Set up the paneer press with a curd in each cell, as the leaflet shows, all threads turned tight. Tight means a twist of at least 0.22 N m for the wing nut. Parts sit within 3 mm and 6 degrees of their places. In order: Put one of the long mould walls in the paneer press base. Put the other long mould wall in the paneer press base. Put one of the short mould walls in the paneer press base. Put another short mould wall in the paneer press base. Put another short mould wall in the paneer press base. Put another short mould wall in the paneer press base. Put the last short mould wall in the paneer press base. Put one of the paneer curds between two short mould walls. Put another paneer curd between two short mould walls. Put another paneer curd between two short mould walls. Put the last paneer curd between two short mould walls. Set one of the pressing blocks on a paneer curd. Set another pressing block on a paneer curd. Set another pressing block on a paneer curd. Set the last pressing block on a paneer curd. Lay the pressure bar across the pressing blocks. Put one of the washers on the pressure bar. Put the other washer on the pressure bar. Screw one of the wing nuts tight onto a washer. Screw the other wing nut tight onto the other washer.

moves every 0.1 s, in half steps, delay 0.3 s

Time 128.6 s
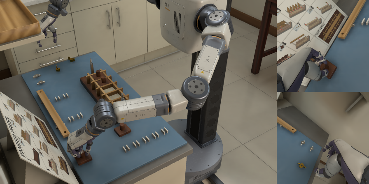C537 R377696615500600500415500447040t516509624i515585625m506544574r490540566l479539559e446640695 L440728458500600500600500503013t515469624i524441626m507441626r490460564l479461557e543676478

L508440537
L516444580r500499498l500499498e535480480
L525452611500502500500
L529460623
L528462627r500499499l500499499
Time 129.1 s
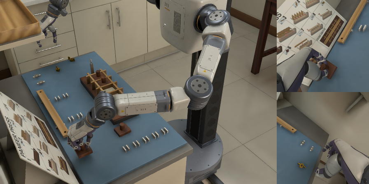C537 R377696614500600500415500447040t516509624i515585625m506544574r490540566l479539559e446640695 L441720463500600500600500503013t515469624i524441626m507442626r490460560l479460554e545674476

L525464626
L528464627
L528464627
L528468629e477494506
L526472628
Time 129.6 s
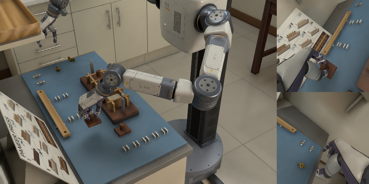C537 R377696615500600500415500447040t516509624i515585625m506544574r490540566l479539559e446640695 L448710493500600499600500503013t515469624i524441626m507442626r490458558l478459552e552672473

L528478627
L528482629502502498500
L527488619
L522498604
L516514574
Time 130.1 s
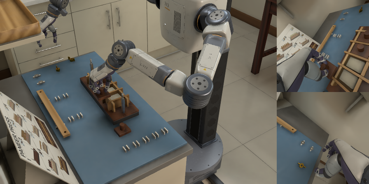C537 R377696615500600500415500447040t516509624i515585625m506544574r490540566l479539559e446640695 L455703526500600500600500503013t515469624i524441626m507442626r490458558l478459552e545672476

L508532537
L504534510
hold
L500506498
hold
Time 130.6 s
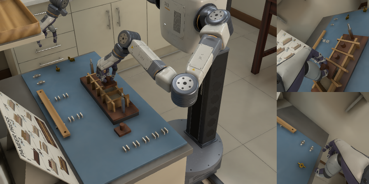C537 R377696615500600500415500447040t516509624i515585625m506544574r490540566l479539559e446640695 L459706545500600500600500502013t515469624i524441626m507442626r490458558l478459552e535676482

hold
L498500502491498505500
L501500504483496509500
L501506508481498507500
L501510508484500504500
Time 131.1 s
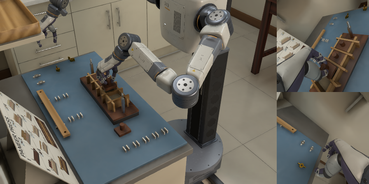C537 R377696615500600500415500447040t516509624i515585625m506544574r490540566l479539559e446640695 L459707545500600500600500502013t515469624i524441626m507442626r490458558l478459552e536678482

L501510508490500504500
L501506508
L500510502508500497500t502492498r499499499
L499514494516500496500
L496520488521500495500
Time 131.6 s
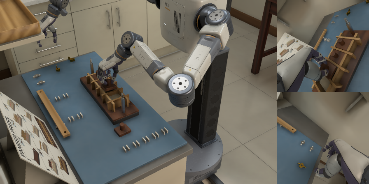C537 R377696615500600500415500447040t516509624i515585625m506544574r490540566l479539559e446640695 L459709546495599488600505503013t515469624i524441626m507442626r490458558l478459552e533678484

L498520488519500495500e528508488
L497512492514500498500e517502491
L500506498
hold
hold
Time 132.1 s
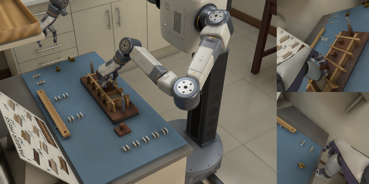C537 R377696614500600500415500447040t516509624i515585625m506544574r490540566l479539559e446640695 L459713545499600501600501503013t516470624i524441626m507442625r490458557l478459552e537680483

hold
L500500500t501496499i500503499m500502499
Lt499500500i500501500m500501500
Lt500502500i500498500m500498500
Lt500504500i500495500m500496500
Lt500507500i500489500m500489500r500500502l500500502
Li500491500m500491500r500500503l500501504
Lt499501500i499495500m500495500r500500504
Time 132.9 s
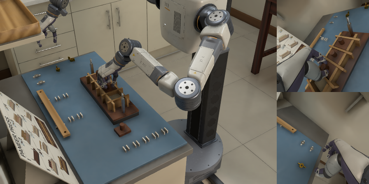C537 R377696615500600500415500447040t516509624i515585625m506544574r490540566l479539559e446640695 L459713545499600502600501503015t516471625i524441626m507441626r490458557l478459552e538680482

Lr500502506l501502504
L500484500i500501500r500502504
L500458500t500499500r500501503l501501503
L507438481500506500500t500501500i500499500m499498500r500500502
L518434447498516498500
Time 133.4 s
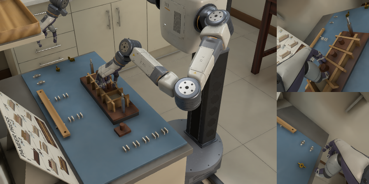C537 R377696615500600500415500447040t516509624i515585625m506544574r490540566l479539559e446640695 L459713545499600502600501503030t515476625i523431626m507431626r490458562l478460557e538680482

L529444413498524498500
L536454393500528500500
L539468385500532500500
L539480383500534500500
L534510392498530500500
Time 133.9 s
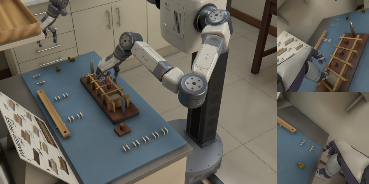C537 R377696615500600500415500447040t516509624i515585625m506544574r490540566l479539559e446640695 L462700536499600501600501494031t515476625i523430626m506430626r490460566l479461560e544673476

L530546404498526500500
L528578419498524498500e566506496
L525592425500522498500
L520584436500518500500
L515566453500514500500
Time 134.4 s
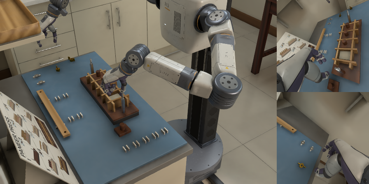C537 R377696615500600500415500447040t516509624i515585625m506544574r490540566l479539559e446640695 L471700509499600501595501469032t515476625i523430626m506429626r490460566l479461560e568668469

L510540472498508500500
L504518489
L502504498
hold
hold
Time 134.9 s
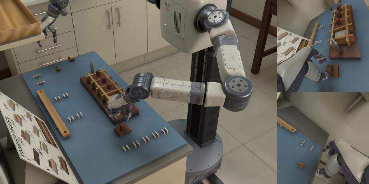C537 R377696614500600500415500447040t516509624i515585625m506544574r490540566l479539559e446640695 L476718494500600501590500456032t515476625i523430626m506429626r490460566l479461560e577671469

L500516500
L498532500
L498544502
L500540500t500494500i500508500m500506500
L502534500
L500520500t500494500i500508499m500506500
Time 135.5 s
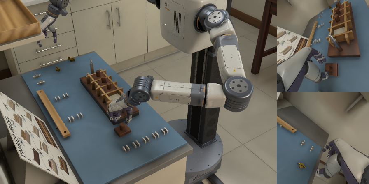C537 R377696615500600500415500447040t516509624i515585625m506544574r490540566l479539559e446640695 L476721494500600500590500456032t515476625i523430626m506429626r490460566l479461560e577672470

Lt500495500i500508499m500506500
L500502500t500495500i500507500m500506500
Lt500500499i500501500m500506500
Lt500500499
L500502500t501493498i499505498m500502498r500500499
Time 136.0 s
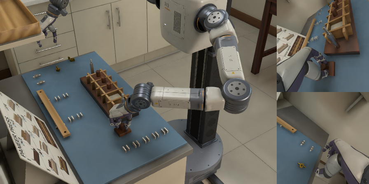C537 R377696615500600500415500447040t516509624i515585625m506544574r490540566l479539559e446640695 L476728494500600500590500456017t515470625i524439626m506437626r490460566l479461560e577675471

Lt501490498r500500497l500500498
Lt500492499i500504499m500500499
Lm500502499r500500497l501500497
Li499504499r500500497
L500486500t501493498l501499498
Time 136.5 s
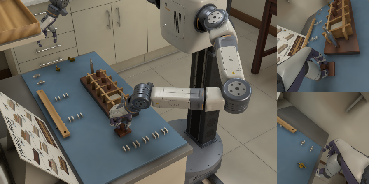C537 R377696615500600500415500447040t516509624i515585625m506544574r490540566l479539559e446640695 L476728494500600500590500456013t515469624i524442626m506440625r490459565l479461559e577675471

L498462502r500499498
L497430507500502500500
L497404517i499505498l500499499
L494386525
L493384531e476458490
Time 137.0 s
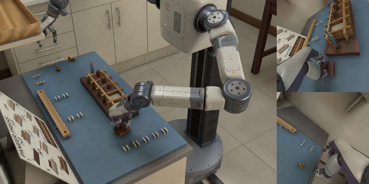C537 R377696614500600500415500447040t516509624i515585625m506544574r490540566l479539559e446640695 L476725494500600500590500456013t515469624i524441626m506440625r490459561l479460555e577674470

L489390544500502500500
L485406563
L479432586500504500500
L473466603
L474508607500504500500
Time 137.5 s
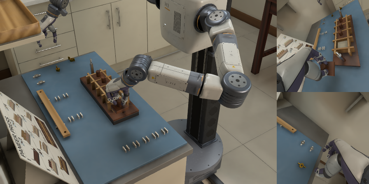C537 R377696615500600500415500447040t516509624i515585625m506544574r490540566l479539559e446640695 L474699501500600500589500455013t515469624i524442626m506440625r490459560l479459554e572665468

L477542601
L482560578502502500500
L488564552502502500500
L492556528
L498550512
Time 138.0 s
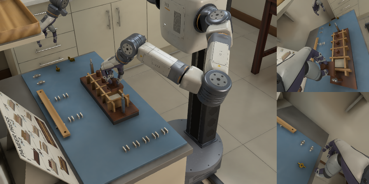C537 R377696615500600500415500447040t516509624i515585625m506544574r490540566l479539559e446640695 L468693525500600499588500452013t515469624i524442626m506440625r490459560l479459554e556666470

L501536504
hold
hold
hold
L500500502490502502500
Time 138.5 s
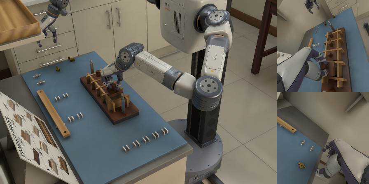C537 R377696614500600500415500447040t516509624i515585625m506544574r490540566l479539559e446640695 L467707532500600500587500451013t515469624i524442626m506440625r490459560l479459554e553673473

L501500506480502503500
L501506508478502503500
L501510508482500503500
L501510508490500502500
L501506508
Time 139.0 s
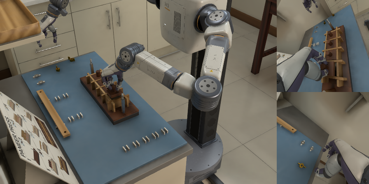C537 R377696614500600500415500447040t516509624i515585625m506544574r490540566l479539559e446640695 L467707533499600494587498451013t515469624i524442626m506440625r490459560l479459554e552673473

L500510502508500499500t502493499i499505499r500500499l500500499e506500499
L499514494516500496500
L498518488519500495500
L496520488519500495500
L499514492514498498500
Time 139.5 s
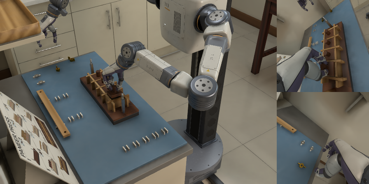C537 R377696615500600500415500447040t516509624i515585625m506544574r490540566l479539559e446640695 L467709534498599487587496451013t515469624i524442626m506440625r490459560l479459554e550673474

L499506496i499506498
hold
hold
Lt502492498
Lt501494499i499504499m500502500
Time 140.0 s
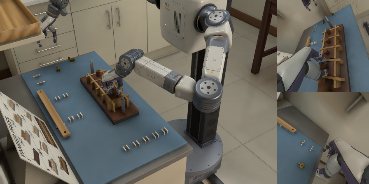C537 R377696614500600500415500447040t516509624i515585625m506544574r490540566l479539559e446640695 L467713532501600500587499451013t515469625i524442626m506440625r490459559l478459554e554675474

Lt500498500i500501500m500501500
Lt500501500i500499500m500499500
Lt500503500i500497500m500497500
Lt500505500i500495500m500495500
Lt500507499i499490499m500492499r500500502l500501502
L500498500t500504499i499492499m500495499r500502503l500501504
Lt500501499i500496499m500497500r500502503
Lt500499500r500501503l501501503
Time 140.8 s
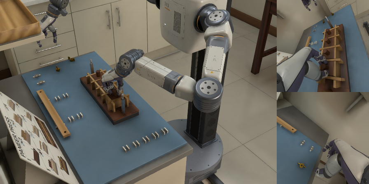C537 R377696615500600500415500447040t516509624i515585625m506544574r490540566l479539559e446640695 L467713532501600500587499451021t515473625i524437626m506436626r490459559l478459554e554675474

Ll501501502
Rt499498501i500503501m500500504 Lr500500502l501500502
Rt499491501i503508501m499502520
Rt500485500i505516500m499522542 Lr500499501
Rt500483498i506517498m500555544 Lr500499501
Rt500488498i506511498m501553527
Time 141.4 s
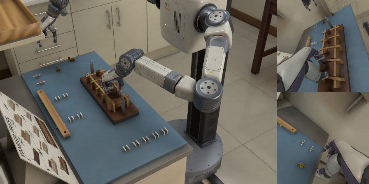C537 R377696615500600500415500447041t515508624i515586625m506543575r490540566l479539559e446640695 L467713532501600500587499451028t515475624i524432625m506431625r490461564l479461559e554675474

Rt500493499i504505499m501539508
Rm501517500
hold
hold
R506500471t500505501i500495501m500494499 L500474500
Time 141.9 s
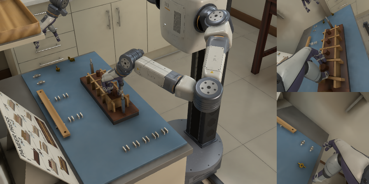C537 R377696615500600500415500447096t515488623i523605624m506599626r490540566l479539559e446640695 L467713532501600500587499451028t515475624i524432625m506431625r490460566l479461560e554675474

R513500439t500512501i500488501m500488500 L503448495
R522500404t500515501i500487501m500488500 L515430467500490500500
R525498387t500513500i500489500m500487500 L530432435500478498500
R527496374t500513500i500489500m500488500e460480409 L543442410500470500500
R527496372t500513500i500489500m500488500e462480401 L549458399500466500500
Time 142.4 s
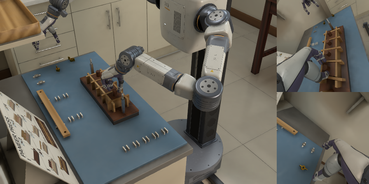C537 R379696609500600499415500447091t515493624i524599626m506600625r490540566l479539559e444640692 L467708532501600500587499451028t515475624i524432625m506431625r490460566l479461560e553673473

R527496372t500512500i500489500m500488500e468484396 L552480393500464500500
R527498372t500504500i500496500m500495500e473490391 L554492389500462500500
R527500372t500502500i500495500m500495500e481490390 L554502389500460500500
R527498374t500499500i500499500m500499500 L554502389500462500500
R527496374t500502500i500497500m500498500r500500498l500500499 L554502390500462500500
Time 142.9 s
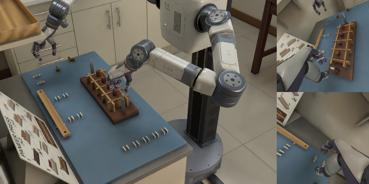C537 R385696579500600500415500447051t515515624i524581626m506580625r490540566l479539559e435636670 L477695511501600500597499474028t515475624i524432625m506431625r490460566l479461560e572664468

R527498374t500501500r500499500l501500500 L554500390498462500500
R527498374t500503500i500497500m500498500r500500499l501500499e510504379 L552502391498462500500
R525506377m500499500r500500501l500500501e520504378 L552502389500462500500
R522532393t500501500i500500499 L554502389500462500500
R518570418i500501500m500501500l500500501 L554502389500462500500
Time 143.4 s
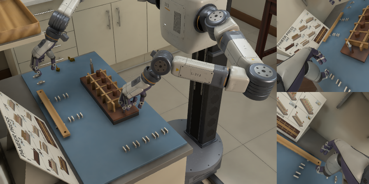C537 R392695547500600500415500447044t515517624i524576626m506576625r490540565l479539559e432635641 L490696483500600500600500507028t515475624i524432625m506431625r490460566l479461560e595658469

R509602454 L552500393498462500500
R502616484 L548500402498464500500
R498602500e504552487 L536500422498472500500
R499574504e502536490 L526500445500482500500
R500538500e503516493 L514500472500492500500e504492501
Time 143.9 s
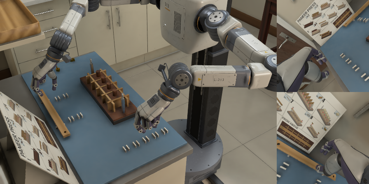C537 R397707523500600500415500447042t515518624i524576626m506575625r490540566l479539560e437643617 L504696456500600501592500539028t515475624i524432625m506431625r490460566l479461560e608652473

hold
L500500500
hold
hold
hold
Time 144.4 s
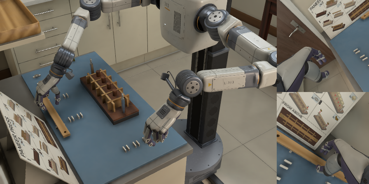C537 R397723523500600500415500447042t515518624i524576626m506576625r490540566l479539560e437651614 L510696443500600500585500552028t515475624i524432625m506431625r490460566l479461560e611650474

R500514500
R500528502
R500538502
R498534500t500505500i500494500m500495500
R500528500
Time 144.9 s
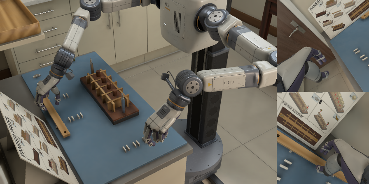C537 R397725523500600500415500447042t515518624i524576626m506576625r490540566l479539560e438652614 L510696443500600500585500552028t515475624i524432625m506431625r490460566l479461560e611650474

R502518500t500505500i500494500m500495500
R500508500t500504500i500494500m500495500
Rt500504500i500494500m500495500
Rt500504500i500493500m500495500
Rt500499500i500499499m500495500
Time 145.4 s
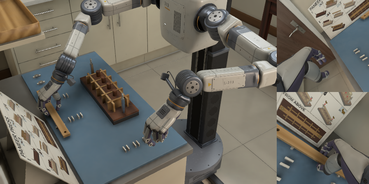C537 R397731524500600500415500447031t515523624i524569626m506570625r490540566l479539560e438656613 L510696443500600500585500552028t515475624i524432625m506431625r490460566l479461560e611650474

R500500500t500504499i499497499m500499500
Rt500510498i499495499m500498499r500500498l500500498
Rt501512498i499495499r500500497l501500497
Ri499494499m500497499r500500497
Rm500496498r500500497l501501497
R500484500r500500497
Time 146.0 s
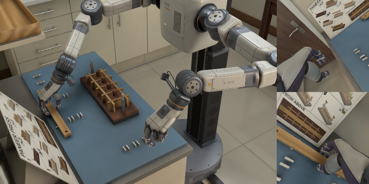C537 R397732524500600500415500447027t515524625i524565626m506566626r490540565l479539559e438656613 L510696443500600500585500552028t515475624i524432625m506431625r490460566l479461560e611650474

R500456500r500500497l500500498
R511424504r500500497l500500498e488448516
R535402515
R563406529r500501497l500501498
R590426543
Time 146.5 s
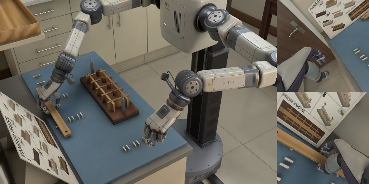C537 R397728524500600500415500447026t515525625i524565626m506566625r490540561l479540555e438655614 L509696443500600500585500552028t515475624i524432625m506431625r490460566l479461560e611650474

R605448551502502498500e488450554
R611456552r499501499l500501499e493452548
R613458551e496458541
R615458551e499462533
R615456553r500502499l500500499e502462526
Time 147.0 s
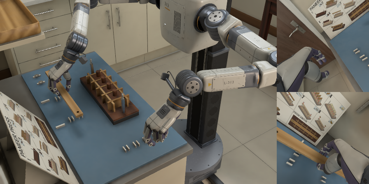C537 R413708531500600499415499448026t515525625i524565626m506566625r490541557l479541552e434640626 L509696444500600500585500552028t515475624i524432625m506431625r490460566l479461560e611650474

R613458553500502500500e505462517
R607464550e505468509
R593476540e506474499
R567498530
R535524515
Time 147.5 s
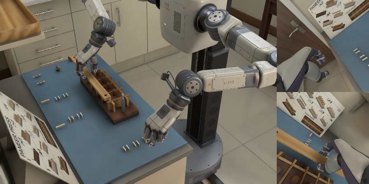C537 R441698544500600499414499449026t515525625i524565626m506566625r490543556l478542551e434629634 L510696444500600500585500552028t515475624i524432625m506431625r490460566l479461560e611650474

R511532504
R500520500502500498500
hold
R500500500
hold
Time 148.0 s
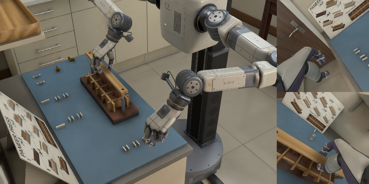C537 R456698551500600499414499449026t515525625i524565626m506566625r490543556l478541551e434628633 L510696443500600500585500552028t515475624i524432625m506431625r490460566l479461560e611650474

hold
R498500500497502496500
R498500500493502495500
R500502500
R502506500498500498500
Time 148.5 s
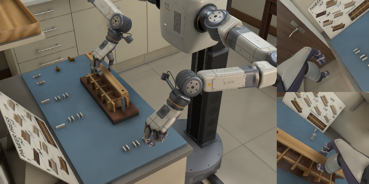C537 R455699551500600500414500449026t515525625i524565626m506566625r490543556l478541551e434629633 L510696443500600500585500552028t515475624i524432625m506431625r490460566l479461560e611650474

R500512500
R500516500
R500522500
R500528500
R500532500
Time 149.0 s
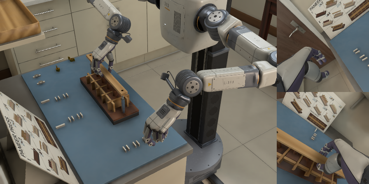C537 R455700551503600497414501450026t515525625i524565626m506566625r490543556l478541551e434631634 L510696444500600500585500552028t515475624i524432625m506431625r490460566l479461560e611650474

R500532500
R500522500
Re501498496
Rm500497500
hold
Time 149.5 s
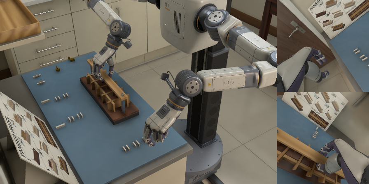C537 R455707551503600497414501450026t515525625i524565626m506566625r490543556l478541551e433635633 L509696443500600500585500552028t515475624i524432625m506431625r490460566l479461560e611650474

hold
Rt501505499i500497499m500498499
R500496500t500499500i500499500m500500499
R500486500t500498500i500502500m500502500
R500474500t500496500i500504500m500504500
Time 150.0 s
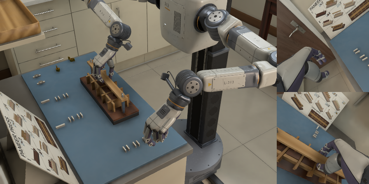C537 R455708551503600497414501450026t515525625i524565626m506566626r490543556l478541551e433635632 L510696443500600500585500552028t515475624i524432625m506431625r490460566l479461560e611650474

R500468500t500494500i500510499m500507500r500499502l500499501
R502472500t500497500i500507500m500505500r500497504l501497503
R500484500i500504500r500499505l501498505
R500494500t500501500i500499500r500499503
Rr500500502
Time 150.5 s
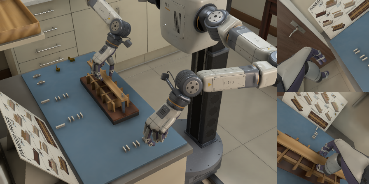C537 R455704551503600497414501450035t515520625i524570626m507570625r490543556l478541551e433633633 L510696443500600500585500552028t515475624i524432625m506431625r490460566l479461560e611650474

Rr500500502l500500502
Rr500500502
Ri500502500
Rt500493501i498510501m499491495
Rt500482501i496521501m498475477r500499501l501500501
Rt500473499i494523499m499474462r500500502
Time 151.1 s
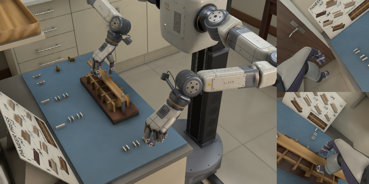C537 R455702551503600497414501450039t515520625i524573626m507573625r490541563l478539557e433632634 L510696443500600500585500552028t515475624i524432625m506431625r490460566l479461560e611650474

Rt500476497i494518497m503483460r500500502l501500502
Ri495512497m502495474r500500502
Rm500499489l500500501
Ri499503499m500500495
Rt500499500
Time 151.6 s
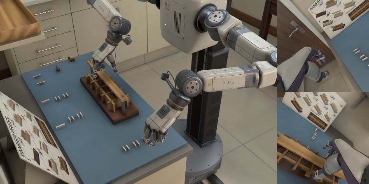C537 R455702551503600497414501450066t515492624i517600625m506544582r490541565l479539559e433632634 L510696443500600500585500552028t515475624i524432625m506431625r490460566l479461560e611650474

R487500506t500515501i500489501
R462498518t500517500i500483498
R432496533t500514498i500484495e494496566
R406496547t500508493i500484483e495496588
R391496555500500502500t501511486i501488486e499500597
